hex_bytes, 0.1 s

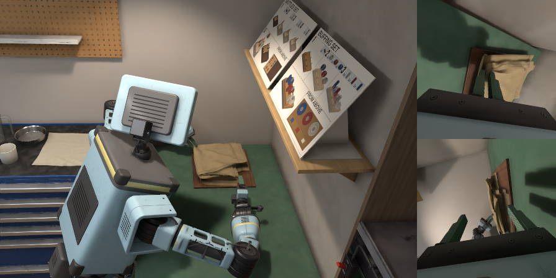R 197 1148 1309, -1 7 100, 0 100 -7, 90. L -29 1177 1672, 58 81 9, 80 -58 11, 9. Base. Camera 1241, 2 56 83, 100 -4 0

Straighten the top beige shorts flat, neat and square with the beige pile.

8008008008008008002F380A7FB7FE800800800F2E800800800
